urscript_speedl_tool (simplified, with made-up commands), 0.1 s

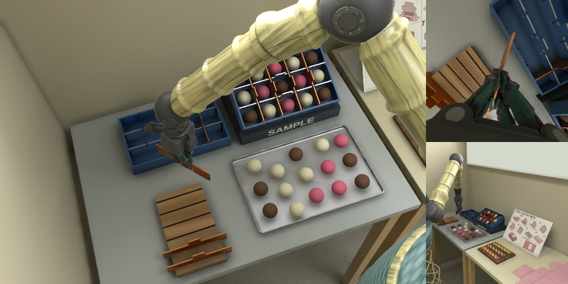R -148 1099 657, -2 100 2, 55 0 84, 2. Base. Camera 2100, -5 84 54, 100 6 0

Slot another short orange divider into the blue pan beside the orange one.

speedl(in_tool([0.108, 0.114, 0.006, -0.02, 0.07, 0.71]), a=5)
rq_move(255)
set_base([0.000, 0.000, 0.00])
